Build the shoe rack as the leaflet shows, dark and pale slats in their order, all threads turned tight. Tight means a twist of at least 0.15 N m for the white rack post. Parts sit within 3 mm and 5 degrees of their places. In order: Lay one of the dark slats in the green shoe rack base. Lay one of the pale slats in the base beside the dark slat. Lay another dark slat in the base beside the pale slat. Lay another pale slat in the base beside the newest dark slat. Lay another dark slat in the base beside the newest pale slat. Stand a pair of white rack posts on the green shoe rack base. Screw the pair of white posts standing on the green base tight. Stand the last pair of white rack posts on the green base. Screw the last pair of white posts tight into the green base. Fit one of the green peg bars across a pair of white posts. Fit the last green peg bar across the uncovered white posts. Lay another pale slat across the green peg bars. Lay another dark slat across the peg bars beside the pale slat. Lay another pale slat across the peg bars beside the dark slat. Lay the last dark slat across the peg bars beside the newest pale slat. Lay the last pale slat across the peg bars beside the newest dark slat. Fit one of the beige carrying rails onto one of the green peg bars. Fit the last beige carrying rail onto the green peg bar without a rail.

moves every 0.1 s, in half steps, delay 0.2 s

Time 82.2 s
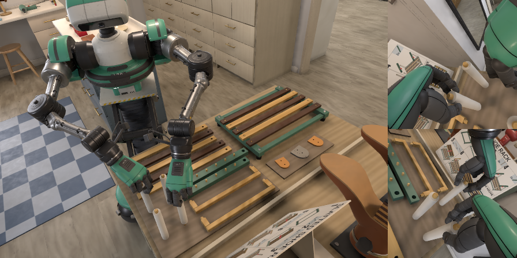C540 R438671381500600499589499455015t516529624i524558626m506561625r490540559l479540554e350629442 L467670368499600499516501599016t515471624i524439625m506440625r490460559l479460553e493618474

R456478521500480500500 L499484551502446500500t502483495i498508497m499508497r500499499l500499499e527472525
R450480524500476500500r500501499l500501499 L499482551500444500500r500499499l500499499e518474518
R446484523502476500500 L499482551500444500500
R448482523502476500500 L499482551502444500500
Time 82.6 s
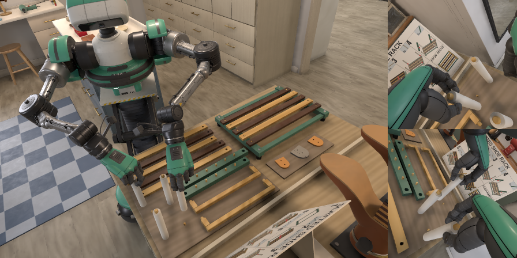C540 R431665384501600499594499465015t515529624i524558626m506561625r490541557l478541552e342628442 L468665378499600499480501598016t515471624i524439625m506440625r490459557l478459551e500611480

R447482525500478500500r499501499 L501484551502444500500r499499499
R447482525500478500500 L499484551502446500500
R448482523502476500500e458494505 L499484551502446500500e495484497
R448482523502476500500 L499482551502444500500
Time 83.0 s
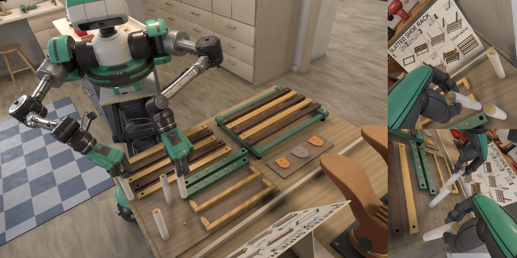C540 R419662390501600498598499482015t515529624i524558626m506561625r490542556l478542551e332629443 L468661389499600498442501581016t515471624i524438625m506441625r490458556l478459551e502607482

R448482523502476502500 L498482553502444500500
R448482523500476502500 L497482551502444500500
R450480524500476500500 L499484551502444498500
R450482524502478500500 L498484553504444501500e486490489
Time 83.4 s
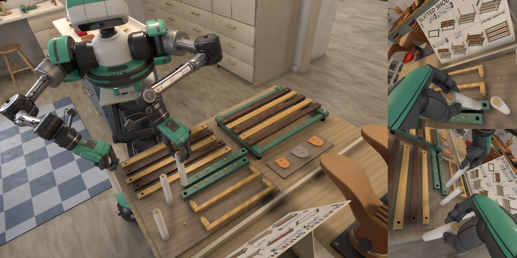C540 R408658395500600499600500500015t515529624i524558626m506561625r490542556l478542551e323629445 L469658400499600498414500551016t515471624i524438625m506441625r490458556l478459551e502605482

R450482524502478500500 L496484552504444501500e487478493
R450484522502478500500 L497484551502446500500e487468495
R459492517500482500500 L498490545502452500500e486462497
R471502512500486502500 L500498537504460501500e486466497
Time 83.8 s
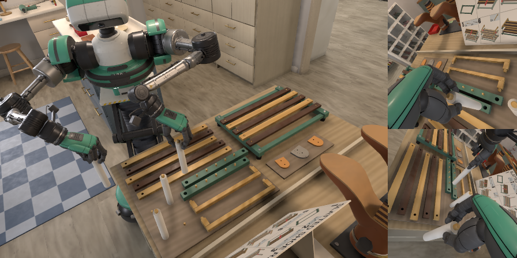C540 R397654400501600499599500517015t515529624i524558626m506561625r490542556l478542551e315628447 L469654411500600498401500512016t515471624i524438625m506441625r490458556l478459551e500602480

R486508507 L499506524504472501500e490478498
R495508503502498500500 L499508512502486500500e494488499
L499506506e498496500
R500500500 Lt500484495r500499500
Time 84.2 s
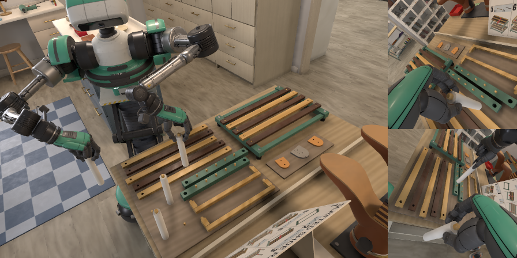C540 R392655403500600498597500526015t515529624i524558626m506561625r490542556l478542551e311628449 L469655418500600499401500487016t515471624i524438625m506441625r490458556l478459551e498596480

hold
L500500500
hold
hold
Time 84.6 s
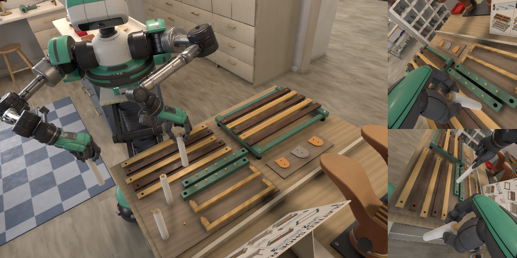C540 R392655403500600499597500525015t515529624i524558626m506561625r490542556l478542551e311628449 L469655419500600499401500486016t515471624i524439625m506440625r490457556l478459551e497595480

hold
L498500500
hold
L500498500500498500500
hold
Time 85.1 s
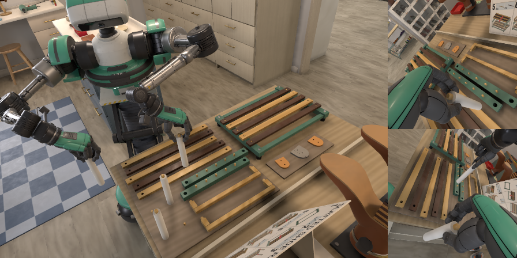C540 R392655403500600499597500525015t515529624i524558626m506561625r490542556l478542551e311628449 L469656418500600500401500486016t515471624i524439625m506440625r490457556l478459551e497595480

hold
B500501500
B499505502
B498511505
L503500503 B497518507
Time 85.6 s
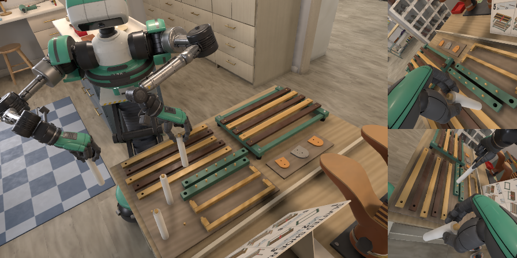C540 R392655403500600499597500525015t515529624i524558626m506561625r490542556l478542551e311628449 L469655418500600500401500485016t515471624i524439625m506440625r490457556l478459551e497595480

R505498503 B496524509
B494529512
B493534514
B493538516
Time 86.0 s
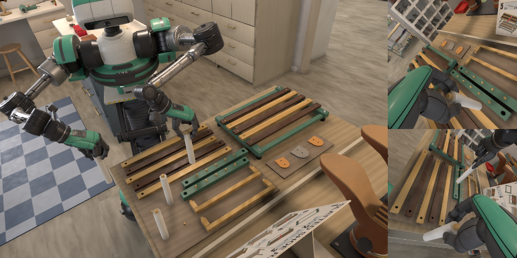C540 R401655405501600499596500527015t515529624i524558626m506561625r490542556l478542551e320628450 L478655422500600500401500483016t515471624i524439625m506440625r490457556l478459551e505595484

B492543518
B491547520
B490551521
B489553522
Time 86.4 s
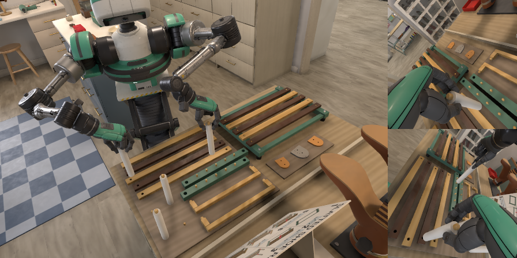C540 R422656412501600499595500532015t515529624i524558626m506561625r490542556l478542551e339628453 L498655433500600500402500479016t515471624i524439625m506440625r490457556l478459551e522595496

Rt500517495m500491495r500501500 B489556523
B488558524
B488559524
B488559525
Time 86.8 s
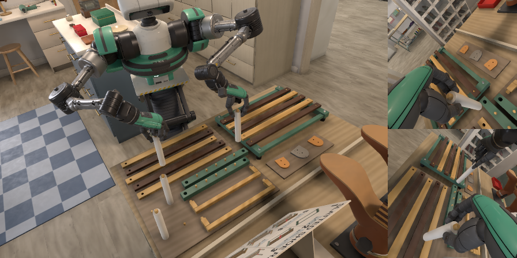C540 R452655424500600499592500538015t515529624i524557626m506561625r490542556l478542551e366628459 L527655449500600500404500472016t515471624i524439625m506440625r490457556l478459551e546595514

B488559525
B488558524
B489557524
B489555523
